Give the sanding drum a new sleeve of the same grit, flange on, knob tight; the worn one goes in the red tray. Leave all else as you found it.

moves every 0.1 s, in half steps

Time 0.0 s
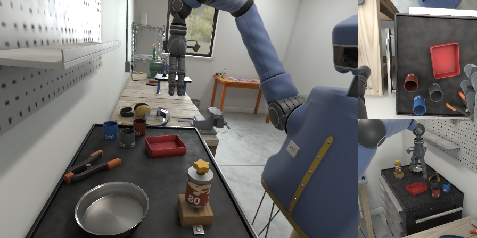C521 R500539445500600500513500401153t500408677i515590678m485590678e572451530

R502498497t500501500i500499500m500499500
R504496486500502500500t500509500i500491500m500491500
R509494468500504500500t500512500i500488500m500488500
R513490442500508500500t500511499i500489499m500489499
R518486416500512500500t500509499i500490499m500490499e479486455
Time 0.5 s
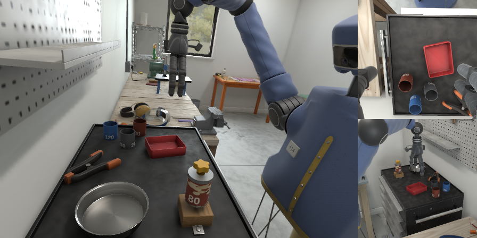C521 R502538436500600500509500400134t500421677i515577678m485577678e570450526

R520486401500514500500t500507500i500489500m500489500e476482444
R522486398500514500500t500506500i500495500m500495500e473484442
R520486399499514502500t500506500i500495500m500495500e471488441
R521486400497514501500t500507500i500496500m500496500e471490441
R522486398498514499500t500503502i500492501m500492501e470492438
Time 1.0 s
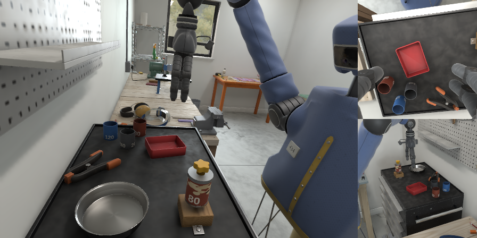C521 R507535409500600501495501400114t500431677i515567678m485567678e563445508

R521486397498514499500t500499500i500498500m500498500e472492432
R521486397498514499500t500501500e473494431
R521484397497514501500t500511500i500492500m500492500e474494429
R521486397499514502500t500502500i500501500m500501500e475496427
R522488398499514502500t500508500i500494500m500494500e477498424
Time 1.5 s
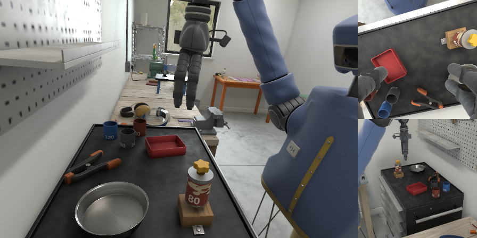C521 R511532384500600501483501401102t500437678i515561678m485561678e557442487

R521486397498514499500t500496499i500504500m500504500e482498424
R521486397498514499500e484498421
R520486399497514501500e487500420
R521488400499514502500e491502418
R521486407499512502500e508494420
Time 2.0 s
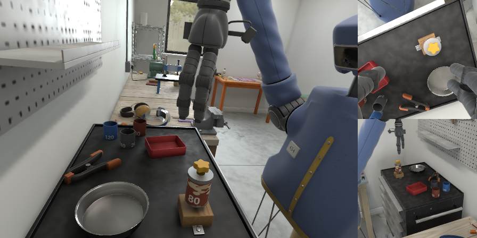C521 R517529355500600501469501405109t500433677i515565678m485565678e555441464

R517488421498510499500e522488431
R513490439498508499500e516492449
R510494459497506501500e503500466
R505496477499504502500e495504485
hold
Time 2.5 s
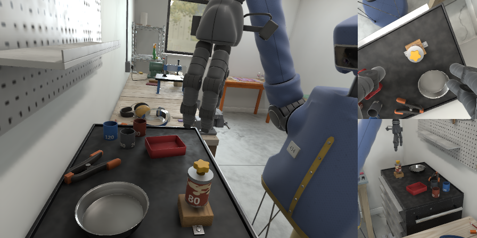C521 R519527343500600500464500407109t500433677i515565678m485565678e559439450

hold
hold
hold
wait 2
R505498496
hold
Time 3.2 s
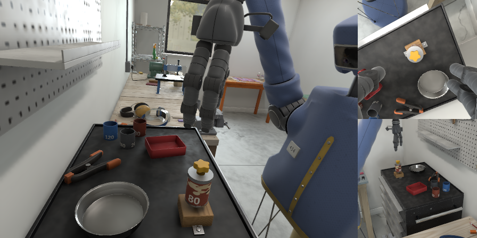C521 R519527342500600500464500407109t500433677i515565678m485565678e559439450

hold
hold
R506516499500502500500t500508500i500496500m500496500
R506538502500504500500t500515500i500489500m500489500
R507566504500508500500
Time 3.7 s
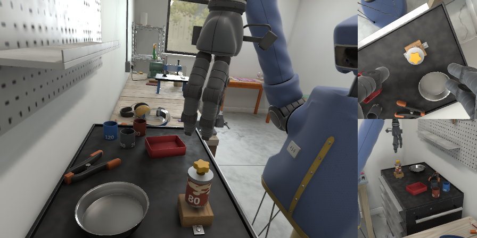C521 R520533343500600500462500408093t500443677i515559678m485559678e556440451

R511584505500510500500t500507500i500489500m500489500e442536517
R511588505500510500500t500502500i500489500m500489500e444538514
R510578504500508500500t500502500i500489500m500489500e448538512
R507564500498506499500t500504500i500488500m500488500e455534507
R506548499498504499500t500511500i500488500m500488500
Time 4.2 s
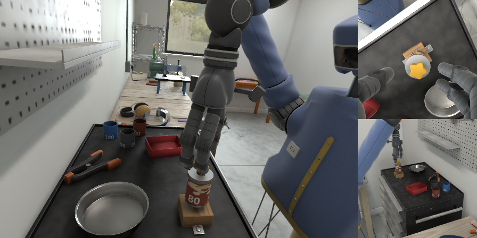C521 R521554344500600500455500411071t500449677i515543678m485543678e542450455

R503534499t500512500i500488500m500488500
R504522498t500512500i500494500m500494500
R502512497t500512500i500494500m500494500
Rt500503499i500496499m500496499
R503498499t500512497i500487497m500487497
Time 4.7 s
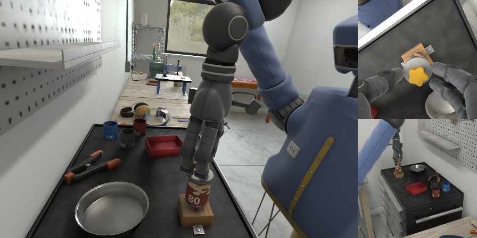C521 R521558344500600500454500411045t500465677i515532678m485532678e538453455

Rt500504499i500497499m500497499
Rt500514497i500491498m500491498
Rt500498501i500504501m500504501
Rt500503501i500494501m500494501
Rt500507502i500492501m500492501
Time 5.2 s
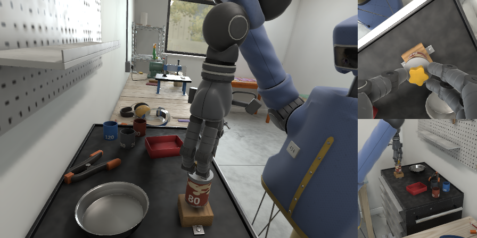C521 R521558344500600500454500411030t500473676i515525678m485525678e538453455

Ri500490501m500490501
Rt500503500i500496500m500496500
Rt500504498i500497498m500496498
Rt500515494i500489495m500488495
Rt500526489i500481492m500480492
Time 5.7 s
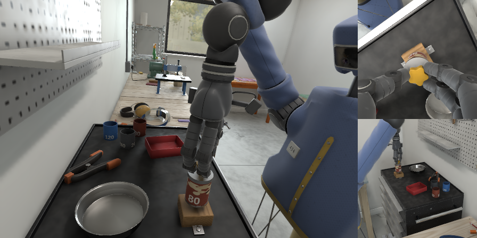C521 R521558344500600500454500411020t500478676i515519677m485520678e538453455

Rt500528487i500480492m500479491
Rt500528487i500479492m500478491
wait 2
R502496497502492501500
R502496497502482501500
R502496497500466500500
R501496498500448500500e517486499
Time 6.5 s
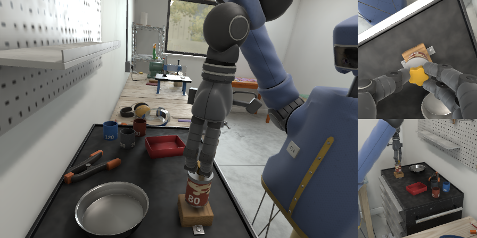C521 R521558344500600500463500407019t500478676i515519677m485520678e540452454

R501496498500426500500
R502496497499406502500e533474493
R502496497499398502500
R502496497502396501500e538474489
R502496497502396501500e542474486
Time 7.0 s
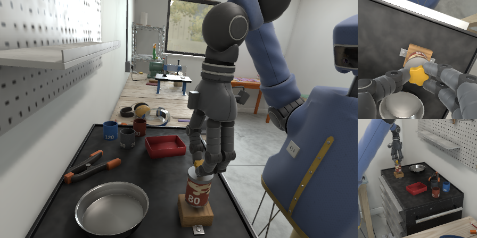C521 R521558345500600500548500412019t500478676i515519677m485520678e548445453

R502496497500396500500
R502496497500396500500e540476490
R502496497499396502500
R505496496499396502500e545476486
R505496496500396500500
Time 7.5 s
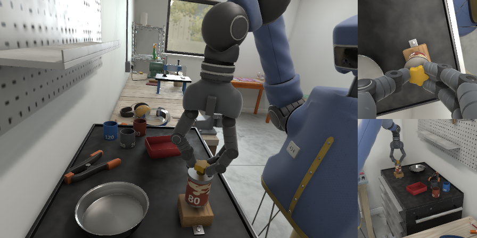C521 R520558344500600500599500488019t500478676i515518677m485519678e560439449

R505496496500394500500e545478481
R505496496499392502500
R507494497499392502500
R507494497500390500500e545482479
R507494497500392500500
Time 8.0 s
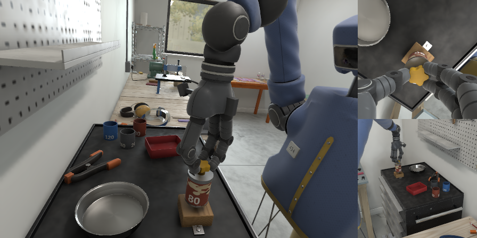C521 R520558344500600501563500577019t500478676i515518677m485519678e572433444

R507494497500392500500e548484476
R507494497498392499500
R508494498498390499500e548486474
R507494500499390502500
R507494500499390502500
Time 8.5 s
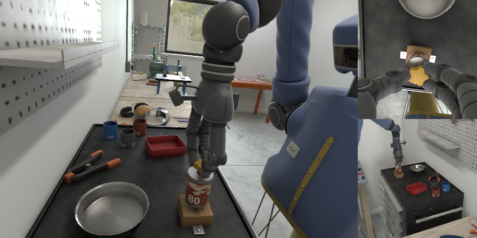C521 R521558343500600500468499595019t500478676i515519678m485520678e586429436

R507494500500392500500
R507494500500392500500e540496466
R507494500498392499500
R506494502498392499500e540500464
R504494500500414500500
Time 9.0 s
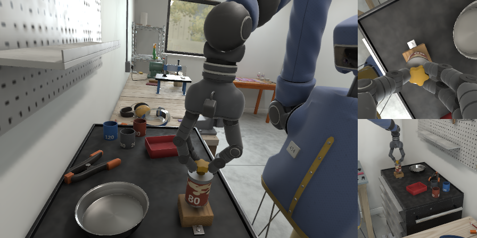C521 R521558344500600500403500523019t500478676i515519678m485520678e598428428

R506492499500458500500
hold
hold
R503498499500500500500
hold
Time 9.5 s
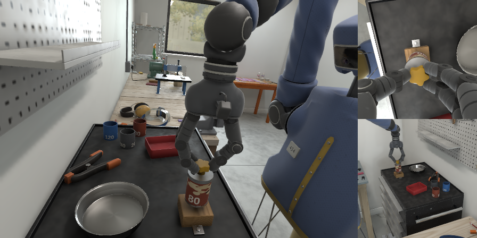C521 R521558344499600500400499504019t500478676i515519678m485520678e601428425

hold
hold
R503498499500500500500
hold
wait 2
Rt500525488i500480491
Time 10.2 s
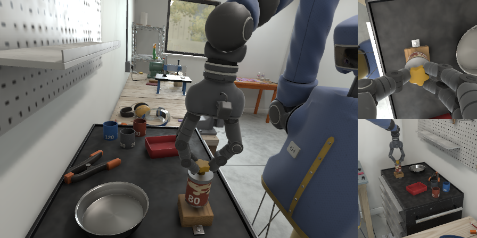C521 R521559344499600500400499504019t500478676i515519678m485520678e601428425

R503496499501504498500t500513495i500490496m500489496e484502506
R504494498501508498500t500499500i500500501m500500501e476500515
R504494498501508498500t500498500i500501500m500501500e474500519
R506494499500506500500t500498500i500503500m500503500e477500518
R503496499500506500500t500497499i500503499m500503499e478502517
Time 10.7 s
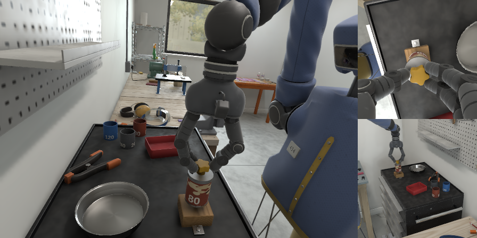C521 R521558344499600500400499509025t500476676i515522678m485524679e597428429

R503498499500510500500t500494500i500508499m500506499e476502515
R504498498500520500500i500508500e465504521
R502498497500534500500i500506500e448506533
R501498498500562500500i500502500e438512538
R501500498500586500500
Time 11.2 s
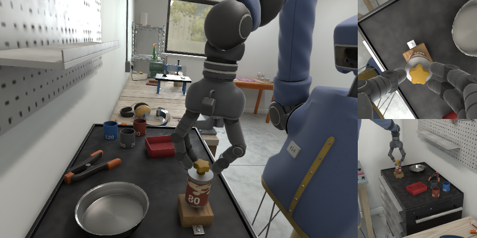C521 R521558344500600500411500545037t500470676i515530678m485529678e586429437

R502500497500600500500i500499500
R502498497500606500500
R502498497501608498500
R500498496501608498500e453516515
R500500496502608501500
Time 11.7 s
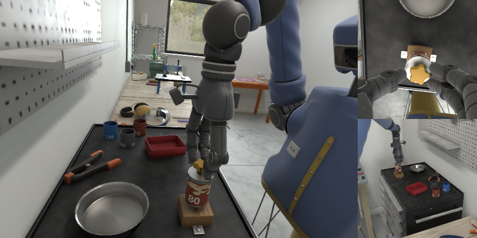C521 R521558343500600500489500599037t500470676i515529678m485529678e573433444

R501500498502608501500
R501498498500608500500
R501498498500608500500e451524514
R501498498500606500500
R504498498501606498500
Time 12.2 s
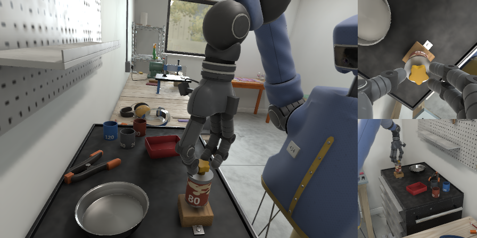C521 R521558344500600499578501563037t500470676i515529678m485529678e560438450

R501500498501604498500e457526508
R500500500503602499500
R503498499502604501500
R504498498500604500500e458526506
R504500500500602500500
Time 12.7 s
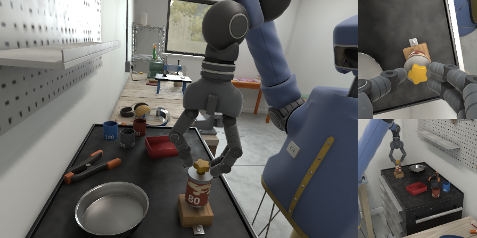C521 R520558344500600500596500471037t500470676i515529678m485529678e549445453

R504500500500604500500
R503500499501602498500e463528502
R504498498501600498500
R505498496502598501500e478518498
R504498498502592501500e485512498
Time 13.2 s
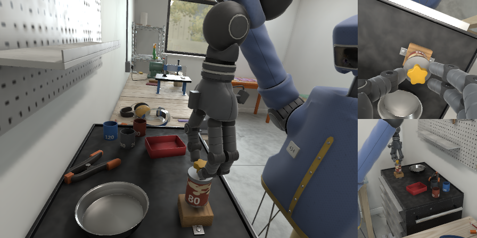C521 R521558344499600500533500406037t500470676i515529678m485529678e540452454

R506498499501588498500
R504498498500590500500e473522502
R501500498500596500500
R504498498500578500500e478520500
R504498498500538500500
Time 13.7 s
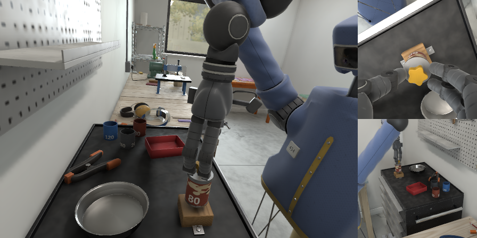C521 R521558344500600500463500407037t500470676i515529678m485529678e534457455

hold
hold
hold
R501500498500496500500t500507500i500492500m500492500
R503498499500494500500t500511500i500489500m500489500
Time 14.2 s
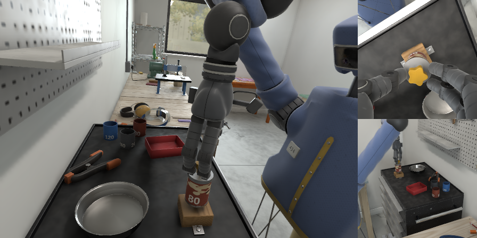C521 R521558344500600500460500408030t500473676i515526678m485526678e534457455

R503498499500494500500t500511500i500489500m500489500
R504498498500492500500t500501499i500500499m500500499
R502498497500482500500t500507496i500498498m500497497
R502500497500468500500t500513494i500493496m500492496
R501498498500440500500t500510496i500496498m500495498e515484498
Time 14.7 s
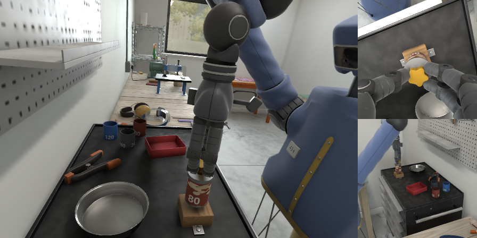C521 R521558344500600500479500402021t500477676i515519676m485521677e534456455

R499496497500414500500t500511496i500495498m500494498
R499496497500402500500t500512495i500494498m500493498e531476496
R500496496499398502500t500513495i500493498m500492498
R500496496499398502500t500515494i500491497m500490497e535474494
R499496494500400500500
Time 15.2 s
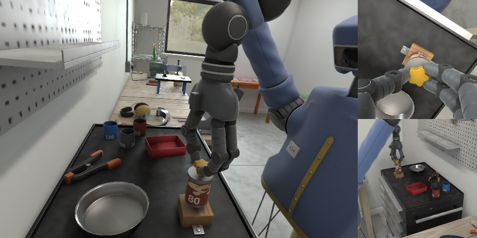C521 R521558345500600500564500423021t500477675i515519676m485521677e543449454

R502496494500398500500m500490497e535474489
R502496494499396502500
R502496494499394502500e540474490
R502496494499394502500
R504496493499394502500e542474486
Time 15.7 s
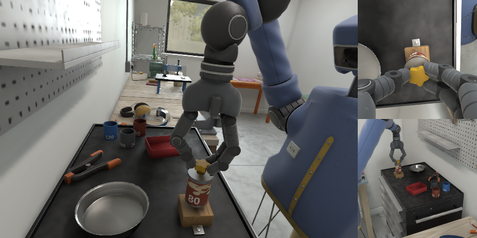C521 R520558344500600500600500508020t500477675i515519676m485521677e553443451

R504496493499394502500e545474486
R504496493500394500500e544476483
R506496494500392500500e543478485
R506496494499392502500e543478485
R508496495499394502500e543480485
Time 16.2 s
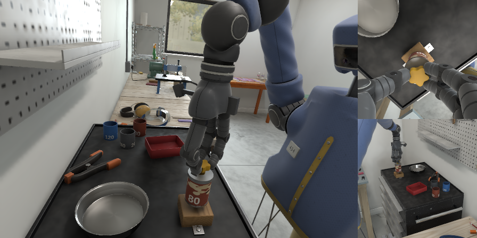C521 R520558344500600501549500587020t500477675i515519676m485521677e565436447

R508494495499394502500e545482481
R508494495498392499500e546482480
R508496498498388499500
R508496498499388502500
R508494498499390502500
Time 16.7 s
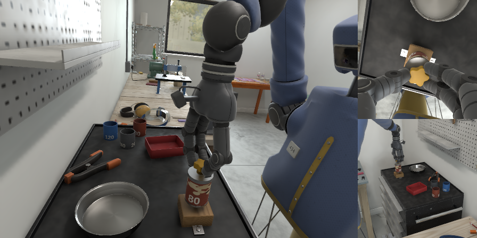C521 R521558343500600500452499588020t500478675i515520676m485521677e578431441

R507494500500388500500e548488474
R506496502500390500500t500514495i500489497m500489497
R506496502498388499500
R506494502498392499500e543492470
R504496500500430500500
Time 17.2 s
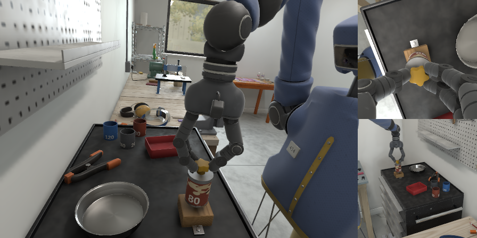C521 R521558344500600500401500510020t500478676i515520677m485521677e591428434

R504496500500472500500
hold
hold
R503498499500500500500
hold
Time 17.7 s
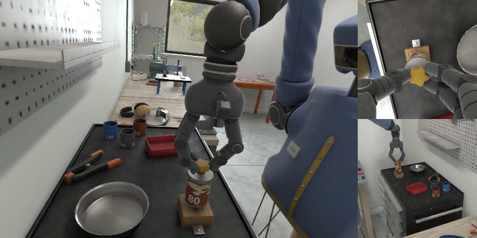C521 R521558344500600500400500505020t500478676i515520677m485521677e592428432

hold
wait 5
R503498499500502500500t500510496i500492497m500492497e487502506
R503496499500504500500t500504499i500497499m500497499e480502513
R503496499500506500500t500499500i500501500m500501500e476504515
R503496499501510498500t500498500i500502500m500502500e473504516
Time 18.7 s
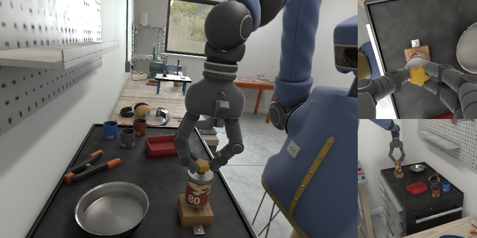C521 R521558344500600500400500508023t500476676i515521677m485523678e590428434

R503496499501518498500t500497500i500503500m500503500e463506521
R503498499500532500500t500496500i500504500m500504500e455510526
R504500498500564500500t500495500i500506500m500505500
R502500497500594500500i500506500
R500498496500606500500t500497500i500504500
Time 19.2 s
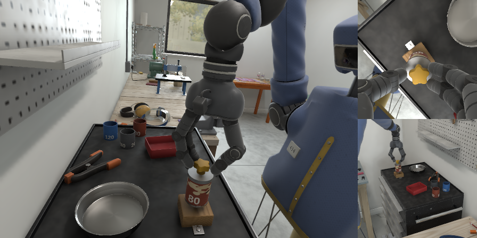C521 R521558344500600500420500561035t500471676i515528677m485528678e578431441

R500498496502606501500i500502501
R502500497503606499500
R502500497500606500500e452520517
R499498497500606500500
R501498498500604500500
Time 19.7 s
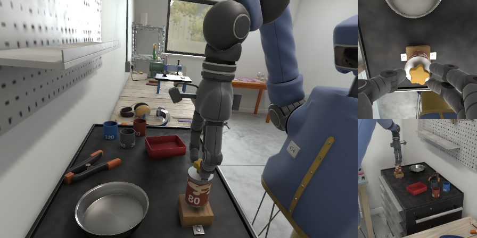C521 R521558343500600500496500600037t500470676i515529678m485529678e565436447

R501498498500606500500e455522511
R501498498503604499500
R501498498503604499500
R501500498500606500500
R500500500500606500500e456528510
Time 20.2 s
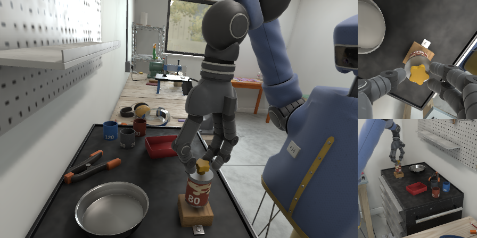C521 R520558344500600499587500549037t500470676i515529678m485529678e553442452

R502500501501606498500
R504498498503604499500
R504498498502602501500e463526502
R504498498502600501500
R504498500500600500500e466526505
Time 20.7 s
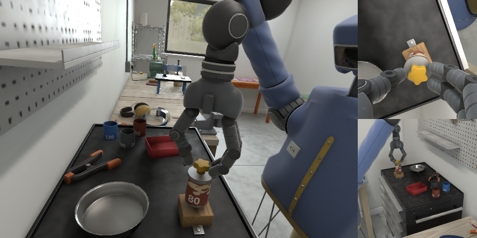C521 R520558344500600500591500458037t500470676i515529678m485529678e543449454

R503500499500600500500e472522503
R503500499500594500500e484514499
R504498498501588498500
R504498498501588498500e474520500
R503498499500594500500
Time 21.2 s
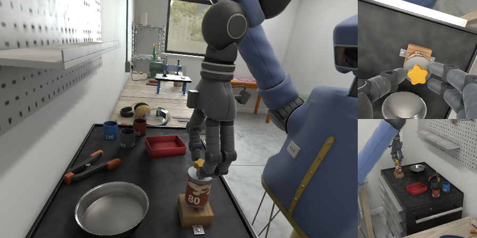C521 R521558344500600500526500403037t500470676i515529678m485529678e537454455

R504500498500598500500e471526501
R504500498500600500500
R504498498500594500500
R504498498500560500500
R504500498503522499500
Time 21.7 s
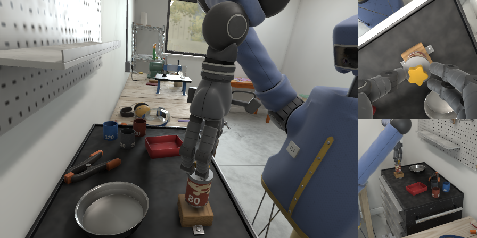C521 R521558344500600500455500411037t500470676i515529678m485529678e529461455

hold
R504498498500500500500
hold
hold
R504498498500496500500t500503501i500495500m500497501e513488499
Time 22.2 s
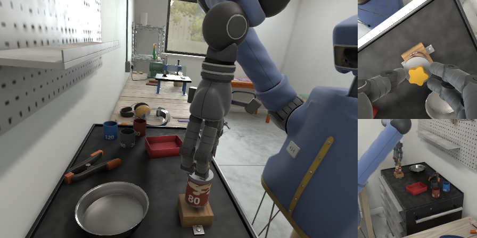C521 R521558344500600500455500411037t500470676i515529678m485529678e529461455

R504498498500494500500t500511501i500488500m500489501e520480498
R504496498501494503500t500511500i500488500m500489500e522480500
R501498498500492500500t500503499i500497499m500497499e517484499
R501498498500482500500t500507497i500497498m500496498
R501498498500468500500t500514494i500492496m500492496
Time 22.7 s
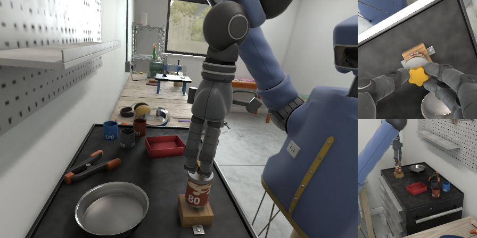C521 R521558344500600500466500406023t500476677i515520678m485521678e535455454

R501498498500440500500t500517493i500489496m500489496
R499496497500414500500e524478499
R499496497499406502500t500517493i500488496m500488496
R500496496499410502500t500517494e514488500
R500494496500412500500
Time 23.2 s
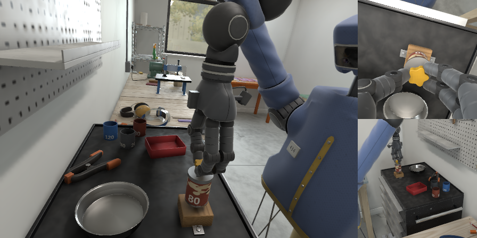C521 R521558344500600500541500409020t500477676i515519677m485520677e540451454

R500496496500404500500
R500496496499402502500e533476493
R500494496499398502500
R502496494500398500500
R502496494500398500500e539474487
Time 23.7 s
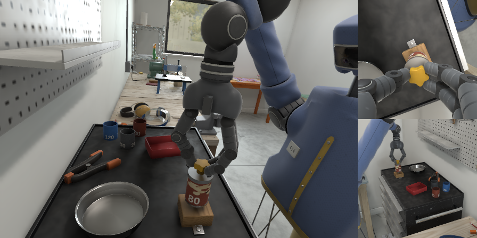C521 R520558344500600500595500468020t500477676i515519677m485520677e548446453

R502494494499394502500
R503494495499392502500
R503494495499394502500e542476486
R503494495499394502500
R506494494499394502500e546476484
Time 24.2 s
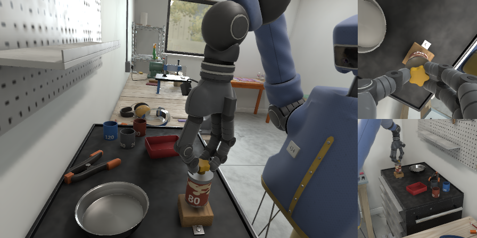C521 R520558344500600500573500568020t500478676i515520677m485521678e559438449

R505494496500394500500e545478481
R505494496500394500500
R505494496499394502500e544482483
R507494497497394501500
R507494497500394500500e546484480
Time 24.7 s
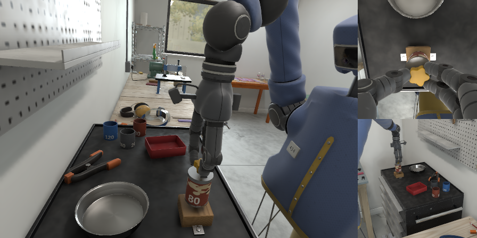C521 R521558343500600500483500599020t500478676i515520678m485521678e572433444

R506494499500392500500
R506494499500390500500e549484475
R504494500498390499500
R504494500498390499500
R504494500499390502500e548490469
